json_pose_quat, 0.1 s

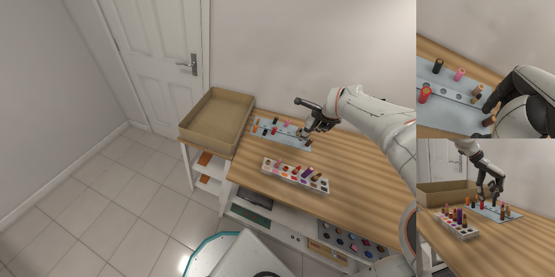R 661 228 110, -1 1 -100, 99 11 -1, 24, tips 22 35 177, 21 99 178, 9 61 105, -14 57 93, -31 55 84. Base. Camera -4 213 611, 46 47 -75, 72 -70 0
{"arm": {"position": [0.661, 0.228, 0.110], "rotation": [0.008, -0.669, -0.743, 0.002], "gripper": 0.024, "thumb": [0.022, 0.035, 0.177], "index": [0.021, 0.099, 0.178], "middle": [0.009, 0.061, 0.105], "ring": [-0.014, 0.057, 0.093], "little": [-0.031, 0.055, 0.084]}, "base": [0.000, 0.000, 0.000]}

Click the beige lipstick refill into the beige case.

{"arm": {"position": [0.708, 0.220, 0.102], "rotation": [-0.001, -0.725, -0.688, -0.002], "index": [0.021, 0.098, 0.178], "middle": [0.009, 0.062, 0.105], "ring": [-0.014, 0.058, 0.093], "little": [-0.030, 0.055, 0.084]}}
